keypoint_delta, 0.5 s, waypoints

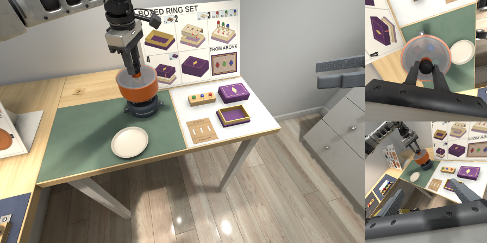R 269 191 270, -80 46 39, 54 28 79, 110. L -151 302 458, 0 100 0, -25 0 -97, 31. Base. Camera 482, 0 78 62, 100 0 0

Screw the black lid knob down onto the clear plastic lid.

R500500500 L500500500493500546507500455 B500500500
